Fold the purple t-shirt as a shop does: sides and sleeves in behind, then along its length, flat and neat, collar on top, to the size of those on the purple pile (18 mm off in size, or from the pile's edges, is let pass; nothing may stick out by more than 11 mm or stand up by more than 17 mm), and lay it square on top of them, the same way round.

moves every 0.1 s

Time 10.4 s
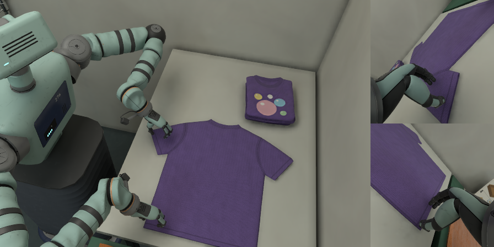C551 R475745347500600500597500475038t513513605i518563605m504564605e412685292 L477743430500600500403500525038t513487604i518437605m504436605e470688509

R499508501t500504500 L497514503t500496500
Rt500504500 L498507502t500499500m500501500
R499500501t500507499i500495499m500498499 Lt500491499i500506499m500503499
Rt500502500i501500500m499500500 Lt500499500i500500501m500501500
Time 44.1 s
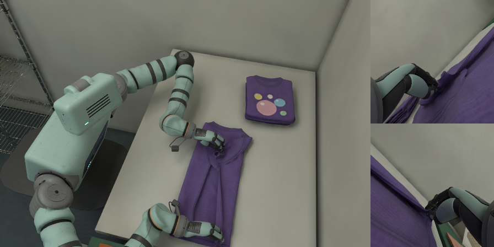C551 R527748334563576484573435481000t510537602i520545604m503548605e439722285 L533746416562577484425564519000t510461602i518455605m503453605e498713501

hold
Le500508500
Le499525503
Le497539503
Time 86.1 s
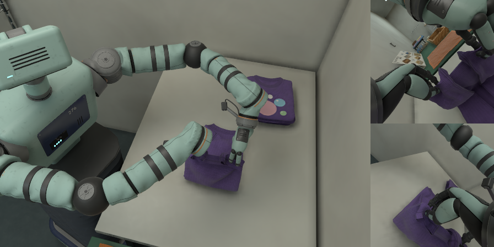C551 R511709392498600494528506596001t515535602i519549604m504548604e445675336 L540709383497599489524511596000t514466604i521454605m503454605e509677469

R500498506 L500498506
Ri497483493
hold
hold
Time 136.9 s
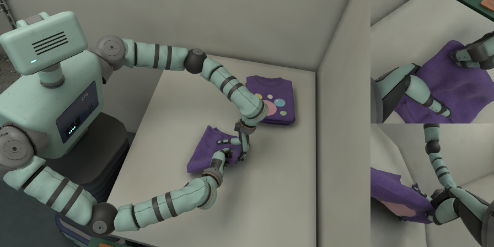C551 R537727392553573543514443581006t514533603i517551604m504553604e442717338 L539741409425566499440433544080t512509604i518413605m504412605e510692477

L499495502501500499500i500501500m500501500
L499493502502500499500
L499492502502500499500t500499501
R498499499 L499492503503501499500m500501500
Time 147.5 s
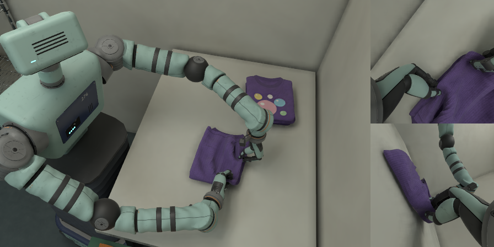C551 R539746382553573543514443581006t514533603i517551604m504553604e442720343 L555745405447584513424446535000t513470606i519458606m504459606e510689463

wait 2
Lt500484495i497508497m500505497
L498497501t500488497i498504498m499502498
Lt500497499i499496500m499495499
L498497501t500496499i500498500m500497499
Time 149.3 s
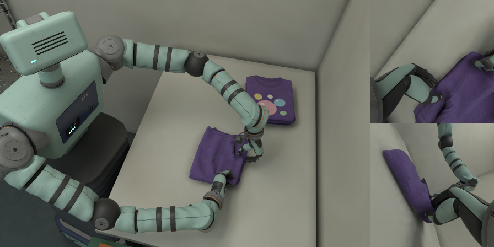C551 R539746382553573543514443581006t514533603i517551604m504553604e442720343 L555743406454588511419454535024t512479605i518442605m503442605e511687470

L500493505498499493500t500503500i500497500m500497500
R498498500 L500491509499498492500m500498500
L500490512499499492500
L500490514498499493500t500501500m500499500
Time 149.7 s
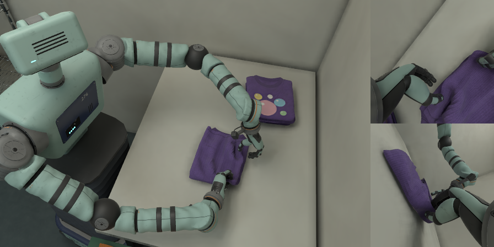C551 R539746382553573543514443581006t514533603i517551604m504553604e442720343 L556740410466594508413465535030t512482605i518439605m503439605e511686478

L500492515498499493500
L499494515499499493500
L498497515500499494500
L498500516500499495500
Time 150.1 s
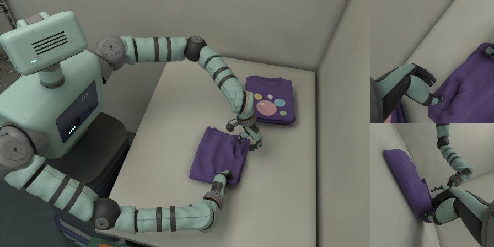C551 R539746382553573543514443581006t514533603i517551604m504553604e442720343 L557738416476597506409475534031t512482605i518439605m503439605e509684487

L497501517500499495500
L497502517500499495500e496497516
L497502513500499496500
L496503509500500496500
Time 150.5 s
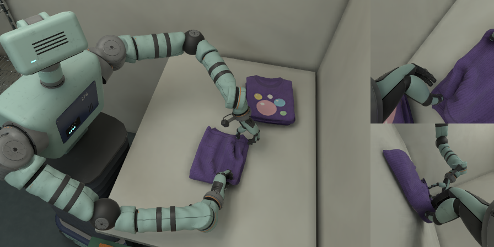C551 R539746382553573543514443581006t514533603i517551604m504553604e442720343 L556740423483598505407482533031t512482605i518439605m503439605e507683495

L497503505500500497500
L498504503
L498504502
L498504502500500499500
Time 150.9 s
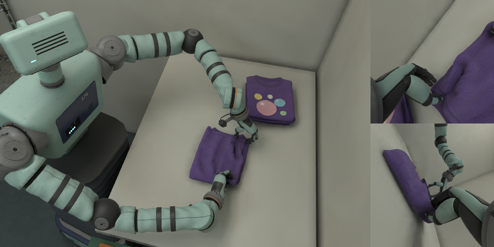C551 R539746382553573543514443581006t514533603i517551604m504553604e442720343 L556742425485599505407484533031t512482605i518439605m503439605e506684497

L499504501
L498505500
L498505500
L499505500500500499500
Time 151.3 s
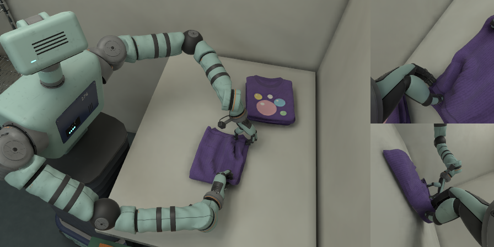C551 R539746382553573543514443581006t514533603i517551604m504553604e442720343 L556745425486599505407485533031t512482605i518439605m503439605e506686497

hold
hold
L498498500
hold
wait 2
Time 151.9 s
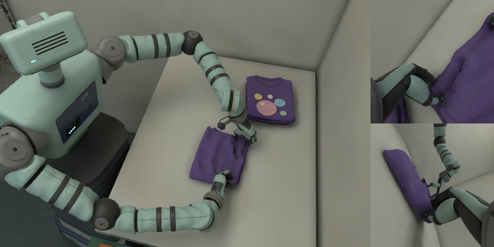C551 R539746382553573543514443581006t514533603i517551604m504553604e442720343 L556746426487599505407486533031t512482605i518439605m503439605e506686497

L499498500499500499500t501501500i500499500m500499500
L498498499498500496500
L498498498497500492500t500502500i500499500m500499500
L498498498496500490500
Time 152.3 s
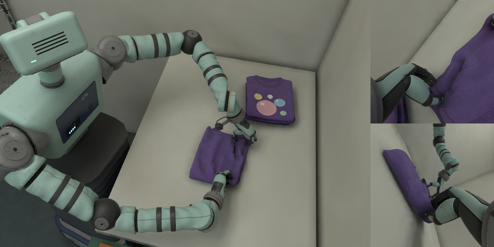C551 R539746382553573543514443581006t514533603i517551604m504553604e442720343 L556746425495600502406495533033t513484605i518438605m503438605e505687499

L497498498496500489500i500499500m500499500
L497499498496500489500t500501500
L498499498496500489500
L498499498497500490500
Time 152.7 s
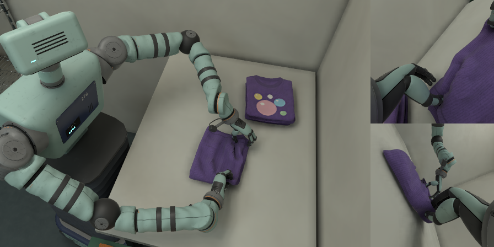C551 R539746382553573543514443581006t514533603i517551604m504553604e442720343 L556746424511599496406512533035t513485605i518437605m503437605e503690502

L497500498497500492500
L497501498497500493500
L498502498498500494500
L499501499499500495500
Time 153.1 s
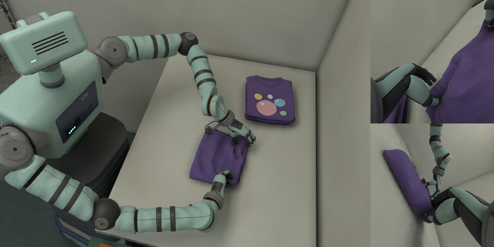C551 R539746382553573543514443581006t514533603i517551604m504553604e442720343 L556747423521598492408522532035t512485604i518437605m503437605e502693504

L500499499499500497500
L501499500
L503499500
L504499500
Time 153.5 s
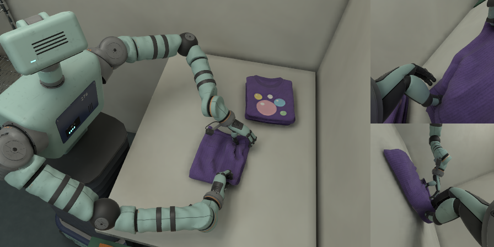C551 R539746382553573543514443581006t514533603i517551604m504553604e442720343 L558747423522597492408524532035t513485605i518437605m503437605e502694504

L504498500500500499500
L504498500
L504498500
L504499500
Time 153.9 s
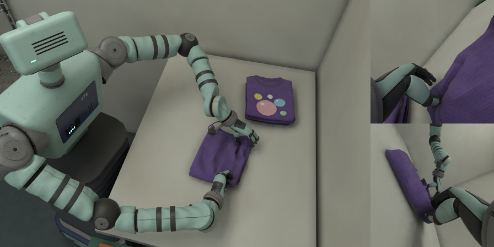C551 R539746382553573543514443581006t514533603i517551604m504553604e442720343 L560747424523597492408524532035t513485605i518437605m503437605e502694503

L503499500
L503498500
Rm500498500 L502498501
L502498501
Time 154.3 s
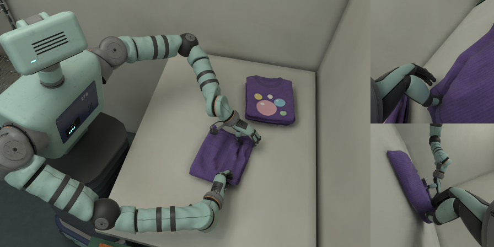C551 R539746382553573543514443581006t514533603i517551604m504553604e442720343 L561747424523597492408524532035t513485605i518437605m503437605e502694503

Ri500493498 L502498500
L501498500
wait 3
Lt499500500
hold
L499499499
hold
hold
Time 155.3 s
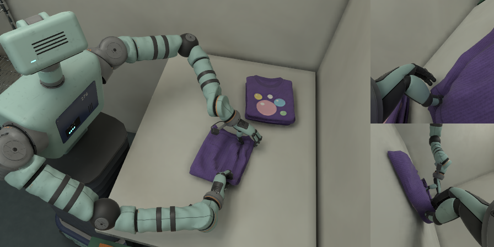C551 R539746382553573543514443581006t514533603i517551605m503552605e442720343 L562748424523597492408524532036t513485605i518437605m503437605e502694503

L500494499500500501500t499500500i500499500m500499500
L500491499501500502500t499502500i500498500m500498500
L500490499501499503500i500498500
L499489499501499503500t500502500i500498500m500498500
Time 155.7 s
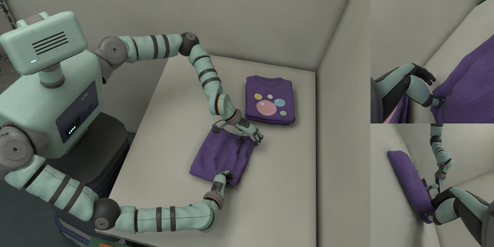C551 R539746382553573543514443581006t514533603i517551605m503553605e442720343 L563745424520598493408521532038t512486605i518435605m503435605e503692502

L499489499501500503500i500498500
L498490499501499503500t501502500i500498500m500498500
L497491499502498504500t501503500i500497500m500497500
L495492499502499505500i500498500m500498500e504491494
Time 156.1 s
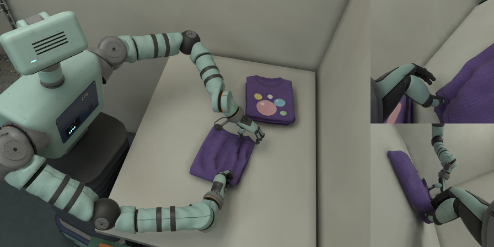C551 R539746382553573543514443581006t514533603i517551605m503553605e442720343 L562742424515599495406516530043t513488605i518433605m503433606e504689501

L492492500502499506500t500504500i500496500m500496500
L489493501502498506500t500502500i500498500m500498500
L488495502502498505500t500505500i500495500m500495500
L487498502502498505500t500502500i500498500m500498500
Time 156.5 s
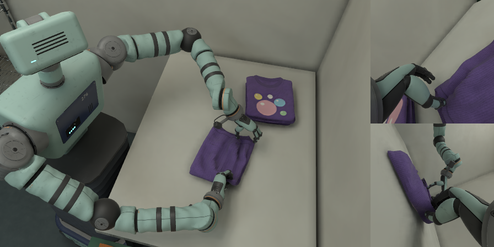C551 R539746382553573543514443581006t514533603i517551605m503553605e442720343 L558740424507600498404507529050t513492605i518429605m503429606e505685501

L486502502501498504500t500504500i500496500m500496500
L486506502501498503500
L489507502501498502500t500504500i500497500m500497500
L493507501
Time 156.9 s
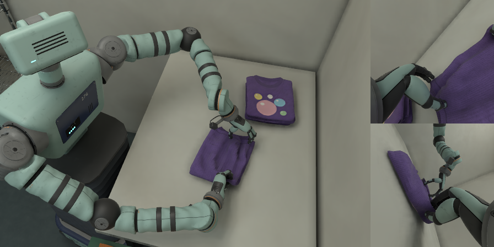C551 R539746382553573543514443581006t514533603i517551605m503553605e442720343 L553742425502600499403502526057t513495605i518426605m503426605e504686501

L496507501500499500500
L498507500
L498506499500500499500
L498505499
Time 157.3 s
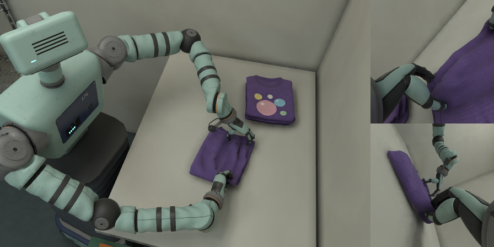C551 R539746382553573543514443581006t514533603i517551605m503553605e442720343 L552746425502600499403502525060t513497605i518425605m503425605e504688501

L498505500500500499500
L499505500
L499503500
hold
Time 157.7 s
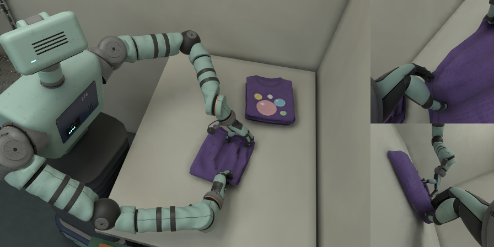C551 R539746382553573543514443581006t514533603i517551605m503553605e442720343 L552749425503600499403503525060t513497605i518425605m503425605e504689501

hold
hold
hold
L498499500499500498500m501500500
L498499500499500497500
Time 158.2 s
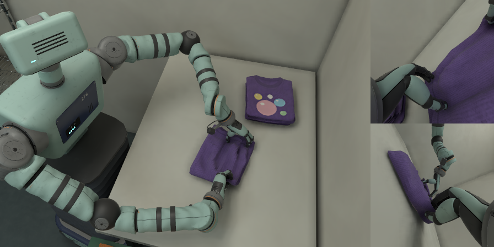C551 R539746382553573543514443581006t514533603i517551605m503553605e442720343 L552749425505600498403505525060t513497605i518425605m504425605e504690502

L498499500499500497500
L498499500500499497500t500501500i500498500m500498500
Lt500502500
Lt500503500i500497500m500497500
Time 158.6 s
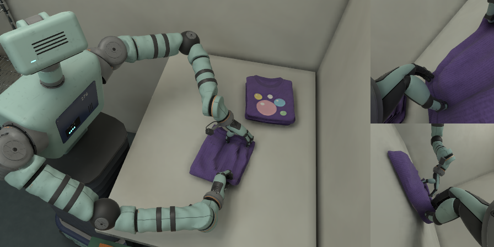C551 R539746382553573543514443581006t514533603i517551605m503553605e442720343 L552749426508600498403508524062t513498605i518423605m504423605e503690502

L499499499t500504500
L499499499500499501500t500505499i500497500m500497500
hold
L500499500t500505499i500497500m500497500
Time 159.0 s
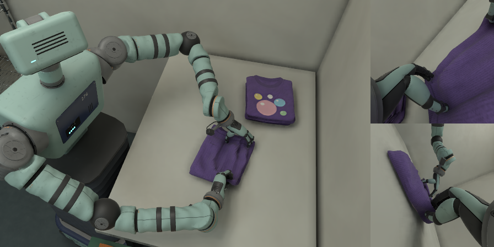C551 R539746382553573543514443581006t514533603i517551605m503553605e442720343 L552749425507600498403507523068t513501604i518420605m504420605e504690502

L501498500t500505500
L501498499500499500500t500505500m500498500
Lt500504500i500498500m500498500
L501499499t500504499i500497500m500497500
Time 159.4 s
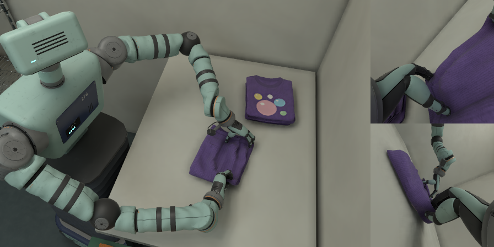C551 R539746382553573543514443581006t514533603i517551605m503553605e442720343 L553749425506600498403507523076t513507604i518418605m504418606e504690501

L501498500500499500500m500497500
Rm500497499 L501498500t500504499i499497500m500496500
L502498499
L502499499
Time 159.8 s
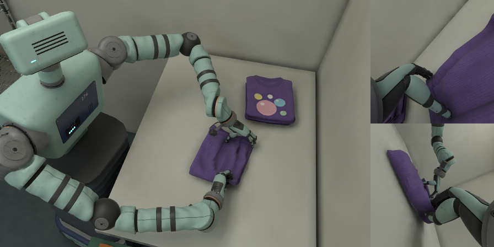C551 R539746382553573543514443581005t514533603i517551605m503552605e442720343 L555749425506600498403506522080t513511603i518413605m504413606e504691500

Lt500499500
Lt500499500i500501500
Lt500492502i500506501m500504500
Lt500488503i500508501m500505500
